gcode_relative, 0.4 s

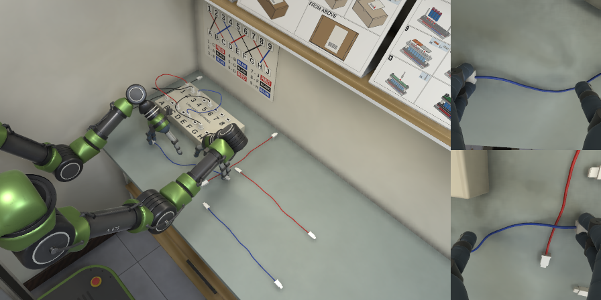R 682 -56 35, -3 13 -99, 20 -97 -13, 122, tips 0 -70 145, 12 69 147, -12 69 146. L 611 133 36, 4 -14 -99, 26 -96 14, 122, tips 0 70 146, 12 -69 147, -12 -69 147. Base. Camera 101 -804 1218, 43 49 -76, 75 -66 0

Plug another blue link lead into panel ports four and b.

T1 G91 G1 X-1.3 Y4.3 Z25.3 A0.0 B0.0 C0.0 S122.2
T1 M100 (middle) 0.0 0.5 0.9
T2 G91 G1 X1.2 Y-4.0 Z25.4 A0.0 B0.0 C0.0 S121.3
